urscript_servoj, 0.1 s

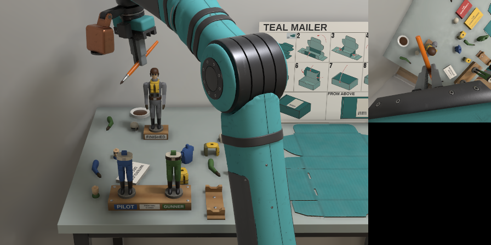R joints 14 14 75 -7 93 -114, 761 -208 239, -6 -11 -99, -99 -15 8, 10. Base. Camera -282 534 718, 67 -58 -46, -65 -76 0
servoj([0.2522, 0.2405, 1.3056, -0.1191, 1.6227, -1.9833])
rq_move(233)
set_base([0.000, 0.000, 0.0000])

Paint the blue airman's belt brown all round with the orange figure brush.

servoj([0.1915, 0.1613, 1.4013, -0.0656, 1.6387, -2.2652])
rq_move(255)
